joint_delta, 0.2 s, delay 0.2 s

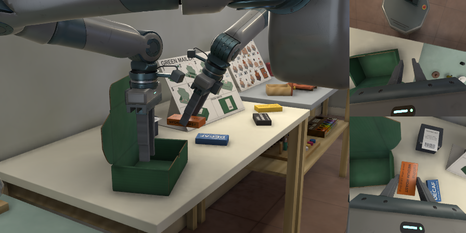R joints 87 35 -119 124 39 -62 -93, 564 -115 905, 44 16 -89, 34 -94 0, 59. L joints 86 45 -114 136 68 -74 127, 400 200 916, 0 0 -100, -53 85 0, 30. Torso joints 803. Base. Camera -336 817 1278, 69 -67 -27, -70 -72 -2

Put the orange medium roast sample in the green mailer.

R499366528466535486488498 B500500500
